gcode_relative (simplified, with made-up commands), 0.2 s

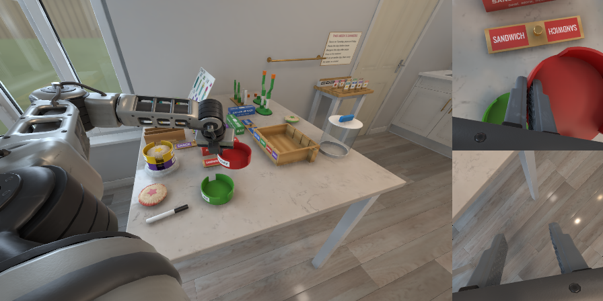R 593 -208 1114, 43 22 -88, 44 -90 0, 50. L 440 408 1019, 40 29 -87, 59 -81 0, 5. Base. Head 43 36. Camera 104 60 1368, 60 56 -58, 68 -73 0

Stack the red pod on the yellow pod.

T2 G91 G1 X-19.1 Y40.3 Z3.5 A-0.1 B0.0 C-2.8 S0.1
